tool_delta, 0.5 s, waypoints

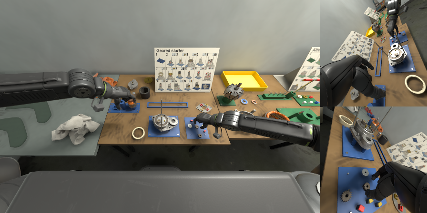R 225 582 259, -1 100 0, -71 0 71, 17, tips 12 19 104, 13 60 105, 6 37 62, -8 34 56, -18 33 50. L -154 408 284, 0 100 0, -82 0 -57, 41, tips 13 -3 105, 13 -76 105, 5 -37 62, -8 -34 56, -17 -33 50. Base. Head 0 56. Camera 625, 0 83 56, 100 0 0

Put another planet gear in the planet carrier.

R500500524501499501501t500499500i500501500m500500499r500500500l500501500 L500500500500500500499t500500500i500500500m500500499r500500499l500500500 B500500500 E500499
